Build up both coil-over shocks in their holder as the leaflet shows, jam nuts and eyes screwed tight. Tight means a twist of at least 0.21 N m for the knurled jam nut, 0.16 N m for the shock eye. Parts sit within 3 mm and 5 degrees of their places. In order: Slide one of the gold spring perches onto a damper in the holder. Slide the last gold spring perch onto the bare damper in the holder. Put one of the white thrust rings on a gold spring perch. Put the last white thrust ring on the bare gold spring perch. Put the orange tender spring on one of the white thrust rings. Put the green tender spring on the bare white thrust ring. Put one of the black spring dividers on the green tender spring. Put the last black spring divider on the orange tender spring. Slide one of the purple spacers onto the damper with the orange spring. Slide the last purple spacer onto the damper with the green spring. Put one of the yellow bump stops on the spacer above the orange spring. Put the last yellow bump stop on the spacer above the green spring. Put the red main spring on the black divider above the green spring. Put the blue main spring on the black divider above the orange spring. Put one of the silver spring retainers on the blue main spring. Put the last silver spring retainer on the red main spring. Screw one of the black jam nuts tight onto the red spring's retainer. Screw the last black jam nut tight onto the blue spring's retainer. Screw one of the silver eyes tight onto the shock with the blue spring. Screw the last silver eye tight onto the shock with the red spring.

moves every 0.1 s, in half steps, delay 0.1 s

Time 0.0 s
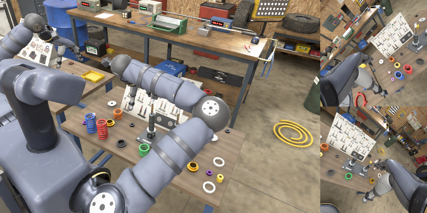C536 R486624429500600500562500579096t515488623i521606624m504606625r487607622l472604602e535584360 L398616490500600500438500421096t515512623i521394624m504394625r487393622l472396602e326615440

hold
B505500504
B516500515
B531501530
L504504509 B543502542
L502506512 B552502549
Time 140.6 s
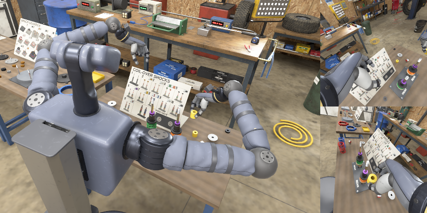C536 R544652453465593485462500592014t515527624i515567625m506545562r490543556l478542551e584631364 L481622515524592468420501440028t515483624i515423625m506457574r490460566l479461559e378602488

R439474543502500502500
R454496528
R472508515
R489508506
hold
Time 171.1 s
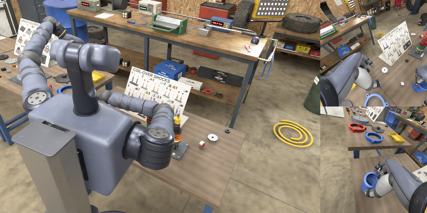C536 R410699493465593486462500593045t516506625i515588626m506543574r490540566l479539560e511652445 L389637554523592468420499440028t515483624i515423625m506457574r490460566l479461559e356614482

R500504500i500497500
Rt500503500i500497500r500500499l500500499
Rr500501500l501500500
Rt500509500i500491500r500500501
Rt500502500i500497500r500500501
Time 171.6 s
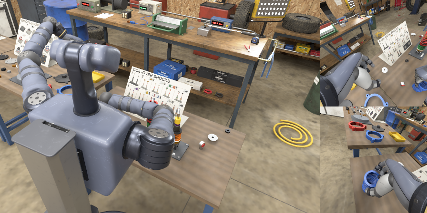C536 R410701493465593486462500593039t516510625i515584626m506543574r490540566l479539559e510653444 L389637554523592468420499440028t515483624i515423625m506457574r490460566l479461559e356614482

Rt500508499i500492499m500500498r500500498l500500498
Rt500513498i501488498m500500497r500500497
Rt500513498i501487498m500500497r500500497l501500497
Rt501515498i501485498m500500497r500500497
Rm500500497r500500497l501500497
Rt501515498m500500497r500500497
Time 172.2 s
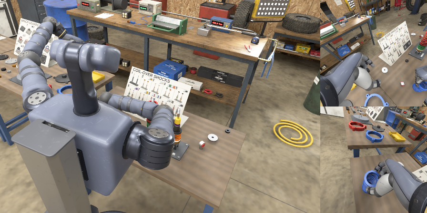C536 R410702493465593486462500593032t515515624i515579625m506543570r490540563l479539557e510653444 L389637554523592468420499440028t515483624i515423625m506457574r490460566l479461559e356614482

Rm500500497r500500497l500500498
Rm500500497r500500497l500500498
hold
Rm500500497r500501498l500501498
R502498500
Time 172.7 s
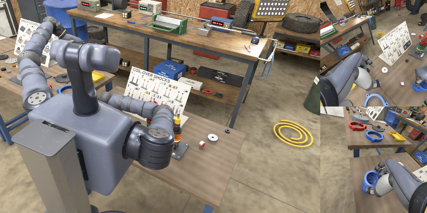C536 R410701493465593486462500593032t515515624i515579625m506544565r491540558l479539553e510653444 L389637554523592468420499440028t515483624i515423625m506457574r490460566l479461559e356614482

hold
Rm500501499r499501499l500501499
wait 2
R502486500m500501500r500502499l500501500
R508472497
R522454488
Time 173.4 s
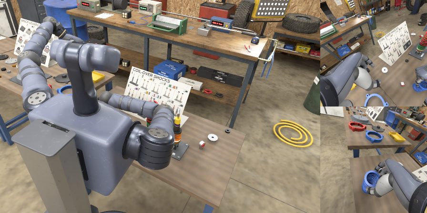C536 R410700493465593486462500593032t515515624i515579625m506545563r490542556l478541551e511653445 L389637554523592468420499440028t515483624i515423625m506457574r490460566l479461559e356614482

R539440479
R554430472
R567428466e572462493
R573430465e575458489
R575432466e578464480
